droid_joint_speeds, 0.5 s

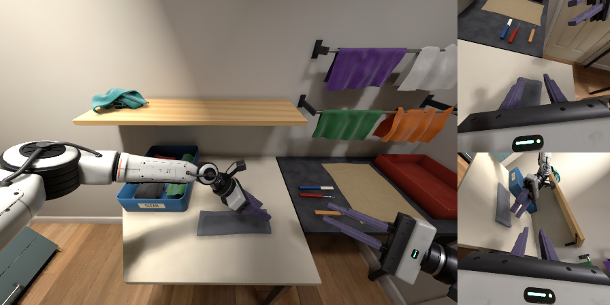R joints 117 116 -146 120 164 -33 12, 388 -283 183, 66 72 -19, 51 -25 83, 29. L joints 86 18 -112 86 -57 27 -26, 455 -119 86, -3 -72 -70, -93 -23 27, 54. Torso joints 394. Base. Head 0 38. Camera 156 0 576, 79 0 -61, 0 -100 0

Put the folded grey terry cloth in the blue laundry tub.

[0.00, 0.00, 0.00, 0.00, 0.00, 0.00, 0.00, 0.77, 0.13, -0.23, -0.21, -0.05, -0.31, -0.03, -0.06, 0.58, 0.000, 0.000, 0.000, 0.000, 0.00, 0.00]
